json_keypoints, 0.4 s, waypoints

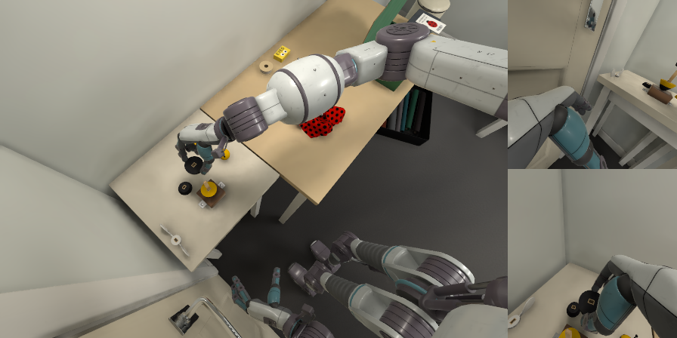R 623 219 956, -9 38 -92, 97 25 1, 32, tips 22 21 153, 22 92 155, 9 55 79. L 252 295 741, 66 -40 -64, -49 -87 4, 119, tips 21 14 152, 30 -130 154, 6 -130 154. Base. Camera 308 281 1611, 26 -26 -93, -67 -74 2
{"right": {"points": [633.6, 173.3, 1066.5, 597.4, 212.7, 956.0, 647.6, 225.9, 956.5], "thumb": [21.7, 21.0, 153.3], "index": [21.6, 91.9, 154.8], "middle": [9.0, 54.8, 79.0]}, "left": {"points": [172.8, 342.4, 817.8, 217.5, 234.3, 743.3, 285.5, 355.4, 738.0], "thumb": [21.4, 13.5, 151.9], "index": [29.9, -129.6, 153.6], "middle": [5.8, -130.1, 154.5]}, "base": [0.0, 0.0, 0.000]}

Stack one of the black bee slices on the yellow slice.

{"right": {"points": [592.7, 167.4, 1088.1, 567.9, 211.6, 977.8, 604.3, 216.8, 977.8], "thumb": [23.3, 40.6, 150.4], "index": [24.6, 73.5, 151.9], "middle": [9.0, 54.8, 78.9]}, "left": {"points": [173.3, 342.2, 818.1, 218.1, 234.2, 743.6, 286.0, 355.4, 738.4], "index": [30.0, -129.5, 153.6]}}
